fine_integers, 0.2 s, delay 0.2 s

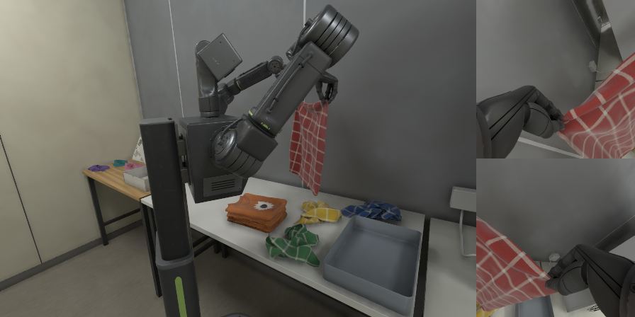R 489 3 521, 12 5 -99, 98 -16 11, 0, tips 13 30 105, 18 42 105, 6 43 106, -11 38 102, -23 40 92. L 541 243 522, 10 -2 -99, -97 22 -10, 0, tips 12 -31 104, 18 -40 105, 3 -41 107, -11 -38 102, -24 -40 92. Base. Camera -94 -708 547, 30 92 -25, 94 -32 -6
48891,332,52145,23572,20128,1896,0,1334,3014,10531,1840,4201,10550,551,4261,10625,-1073,3833,10235,-2336,3980,9194,54105,24317,52196,-19220,23970,-1236,0,1175,-3127,10429,1789,-3997,10481,289,-4082,10668,-1055,-3791,10174,-2366,-3978,9189,0,0,0

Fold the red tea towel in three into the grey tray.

48876,340,52159,23571,20124,1890,42,1706,6250,8853,1519,2353,9665,412,3181,10005,-1073,3827,10235,-2321,4053,9186,54092,24332,52210,-19216,23965,-1239,4,1679,-6078,8909,1557,-2412,9742,410,-3037,10065,-1050,-3865,10213,-2315,-4050,9186,-1592,1602,-2459
